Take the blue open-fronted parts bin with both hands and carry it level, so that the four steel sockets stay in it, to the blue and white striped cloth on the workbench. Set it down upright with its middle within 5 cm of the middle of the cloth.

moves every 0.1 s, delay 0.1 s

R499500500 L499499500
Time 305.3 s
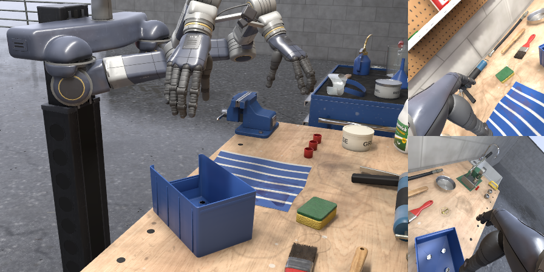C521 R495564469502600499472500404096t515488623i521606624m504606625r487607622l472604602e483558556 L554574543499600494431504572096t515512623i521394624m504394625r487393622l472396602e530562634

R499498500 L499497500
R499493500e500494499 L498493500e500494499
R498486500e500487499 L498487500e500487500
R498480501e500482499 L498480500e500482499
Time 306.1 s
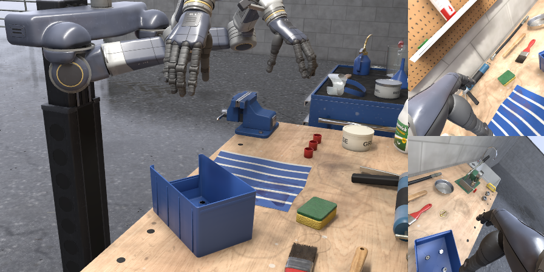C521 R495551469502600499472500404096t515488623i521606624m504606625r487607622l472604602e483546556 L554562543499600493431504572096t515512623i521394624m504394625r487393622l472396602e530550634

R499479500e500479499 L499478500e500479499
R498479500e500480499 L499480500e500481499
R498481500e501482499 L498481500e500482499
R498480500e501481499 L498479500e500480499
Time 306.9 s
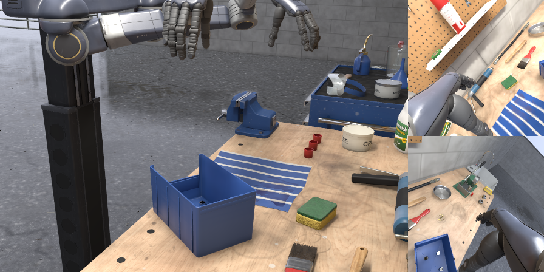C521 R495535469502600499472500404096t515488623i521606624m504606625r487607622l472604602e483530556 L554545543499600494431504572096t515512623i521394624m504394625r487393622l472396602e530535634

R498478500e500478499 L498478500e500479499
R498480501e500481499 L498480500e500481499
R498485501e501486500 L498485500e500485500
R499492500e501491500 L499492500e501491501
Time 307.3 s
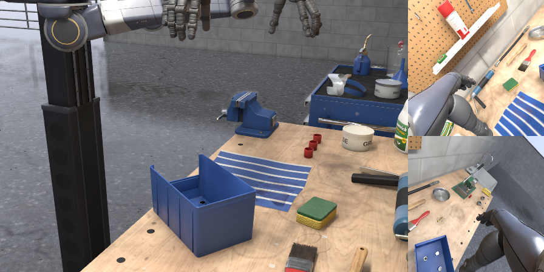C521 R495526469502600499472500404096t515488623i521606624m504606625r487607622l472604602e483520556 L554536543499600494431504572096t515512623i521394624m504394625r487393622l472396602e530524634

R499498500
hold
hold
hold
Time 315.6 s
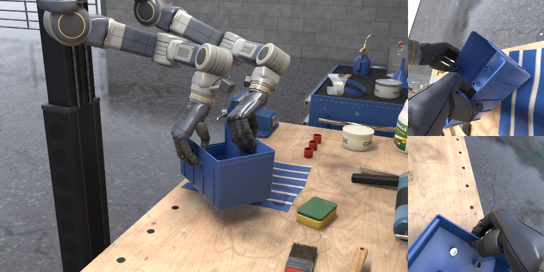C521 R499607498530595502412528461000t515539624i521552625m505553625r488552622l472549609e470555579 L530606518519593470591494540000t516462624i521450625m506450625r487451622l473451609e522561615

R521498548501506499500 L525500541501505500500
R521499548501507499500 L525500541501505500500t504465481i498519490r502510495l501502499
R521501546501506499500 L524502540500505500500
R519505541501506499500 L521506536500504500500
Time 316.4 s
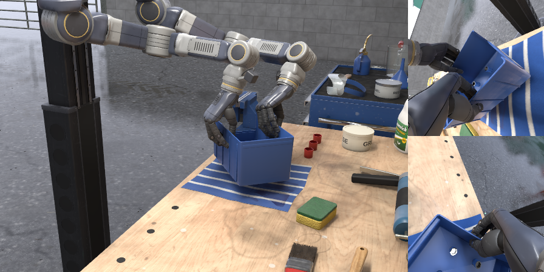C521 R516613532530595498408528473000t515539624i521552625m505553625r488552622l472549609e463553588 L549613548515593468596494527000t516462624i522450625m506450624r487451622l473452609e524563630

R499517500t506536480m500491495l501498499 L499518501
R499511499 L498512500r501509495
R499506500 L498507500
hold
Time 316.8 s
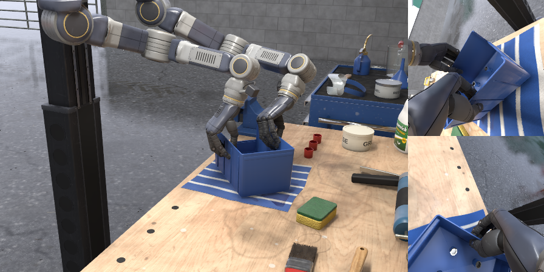C521 R516620533530596499408528474000t515539624i521552625m504553625r488552622l472549609e463555587 L549620549515594468596494527000t516462624i522450625m506450624r488451622l473452609e523566629

hold
Lr502510494l501500500
hold
R499500500500501499500t504528486i498485493m501493497r501494497l501499500 L499501499500500500500t502473488i498513494m499507497r502508496
Rt501510497i499495498m500498499r500498499 Lt501490497i499505498m499502499r502503499l500501500
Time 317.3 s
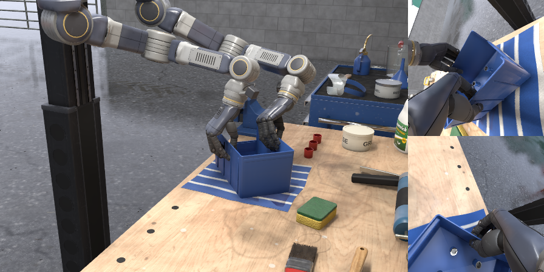C521 R516620533530595499408528474000t515539624i521552625m504553625r488552622l472549609e463555587 L549620549515594468596494527000t516462624i522450625m506450624r486452622l474452609e523566629

Rt500499500i501501500m500501500r500501500l500501500 Lt500501500i499499500m500499500r500499500l499500500
R499500499500500500500t500498500i503502500m500502500r500502500l500502500 Lt500501500i499498500m501497500r500497500l499498500
Rt500498500i501503500m500504500r500504500l500503500 Lt500502499i500496500m501496500r500496500l499495500
Rt500497499i501504500m500505500r500505500l500505500 L498500499t500503499i500495500m501495500r501495500
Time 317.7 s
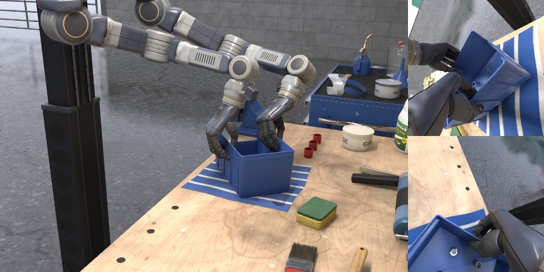C521 R516620533530595499408528473002t515536624i520553625m504554625r488553622l472550609e463555587 L549620549515594468596494527002t516465624i522449625m506449624r486450622l473451609e523566629

Rt500495500i501507500m500506500r500508500l499513501 Lt500504500i499491500m500493501r500489500l499490500
Rt500497500r500506500l500511500 Lt499503501m499493501r501492500
R498498500t500496500i500506500m500505500r500506500l500506500 L498497500t499504501i499492501m498493501r500491500l500490500
R498492500t500490500i500512500m500512500r500510500l501513499 L499491501t500511500i500487500m498487500r501491500l500487501
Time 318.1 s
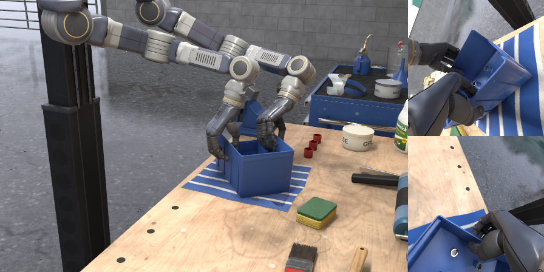C521 R516620533530595499408528474013t515532624i521560625m504560625r488561622l472562610e463555587 L549620549515594468596494527014t515469624i522440625m506441625r487440622l472441609e523566629

R498484499t500486500i500514500m500514500r500510500l500513500 L499483501499500499500t500512500i500485500m499486500r500485500l500483501
R496470498r500511500 L499470503498500499500i500489500m499488500r500489500
R494458496r500507500l500507500 L499458506497500499500r500492500l501492499e506487514
R491455494 L501454510495500498500e506486517
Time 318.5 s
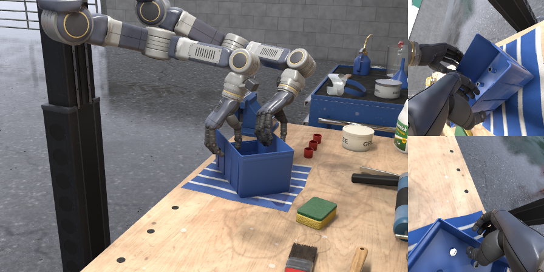C521 R515611532530595499408529474040t515519624i521574625m504574625r488573622l472574609e464550589 L549611550516593466596494527040t515481624i521425625m504426626r487426622l472424610e524563633

R489458491 L502459513495500497500r500499500e504489517
R489467490e504477502 L503467513496500498500e502492515
R490476490e503479501 L503475512497500498500e502494512
R492484492 L502484509497500499500e501496508
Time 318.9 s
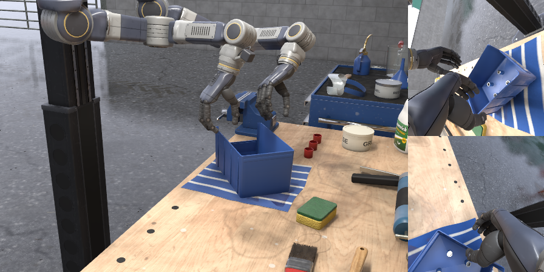C521 R512596530530595499408529474042t515518624i521575625m504575625r488576622l472577609e464543591 L551596554519590461596492528042t515482624i521425625m504425626r488424622l473422609e525560639

R494491494 L501491505
R496496497 L500496502
hold
hold
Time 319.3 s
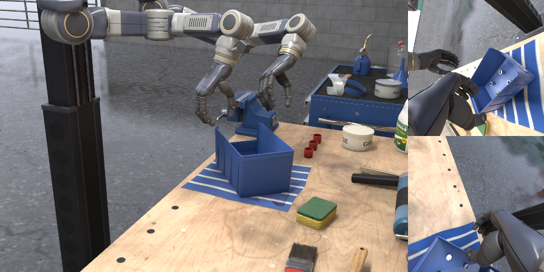C521 R510591527530595499408529474042t515518624i521575625m504575625r488576622l472577609e464540591 L552591557519589458596492528042t515482624i521425625m504425626r488424622l473422609e525558642

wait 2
R498500499
R498501498 L498499498
hold
R498500498
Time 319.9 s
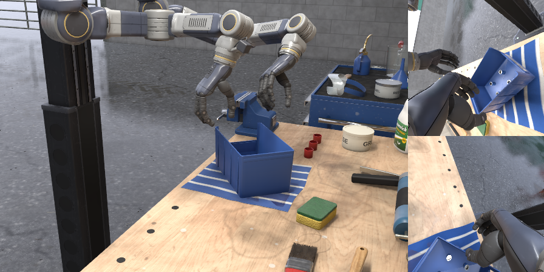C521 R509591527530595499408528474042t515518624i521575625m504575625r488576622l472577609e464540591 L552591557519589458596492528042t515482624i521425625m504425626r488424622l473422609e525558642

L498500499
hold
hold
L498499500
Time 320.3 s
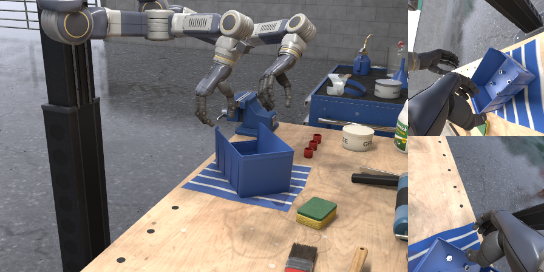C521 R509591527530595499408528474042t515518624i521575625m504575625r488576622l472577609e464540591 L552591557519589458596492528042t515482624i521425625m504425626r488424622l473422609e525558642

hold
hold
hold
hold
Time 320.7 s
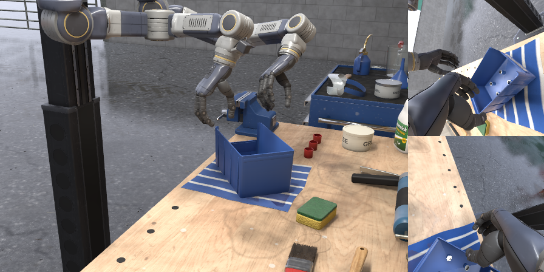C521 R509591527530595499408528474042t515518624i521575625m504575625r488576622l472577609e464540591 L552591557519589458596492528042t515482624i521425625m504425626r488424622l473422609e525559642

hold
hold
hold
hold
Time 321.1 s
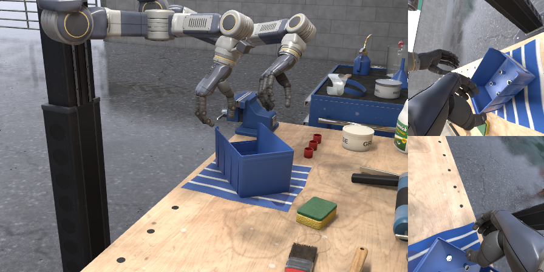C521 R509591527530595499408528474042t515518624i521575625m504575625r488576622l472577609e464540591 L552591557519589458596492528042t515482624i521425625m504425626r488424622l473422609e525559642

done
